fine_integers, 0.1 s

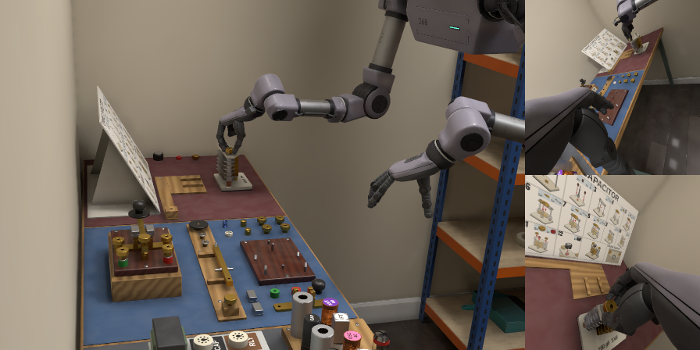R 500 -355 134, 3 -4 -100, 57 -82 5, 17, tips 15 31 124, 22 63 125, 5 63 125, -12 43 56, -28 40 51. L 369 289 189, 3 -4 -100, -64 77 -5, 96, tips 15 12 123, 26 -105 124, 5 -106 125, -16 -106 122, -40 -102 103. Base. Camera 1228 1324 721, -42 -84 -34, -90 43 5
49960,-35484,13387,29544,9240,332,1732,1529,3077,12405,2189,6312,12515,500,6307,12479,-1182,4336,5560,-2772,4002,5070,36893,28930,18870,-10631,29357,-755,9600,1502,1200,12308,2592,-10544,12443,500,-10621,12530,-1612,-10634,12168,-3973,-10203,10318,0,0,0

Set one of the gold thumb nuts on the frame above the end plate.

49998,-35583,13315,30707,3466,43,208,1726,4924,11804,2090,5380,12249,500,5459,12127,-1161,4280,5580,-2746,3992,5090,36852,28877,18876,-10634,29367,-774,9600,1501,1198,12309,2592,-10543,12443,500,-10620,12530,-1612,-10634,12168,-3972,-10203,10318,6,5,0
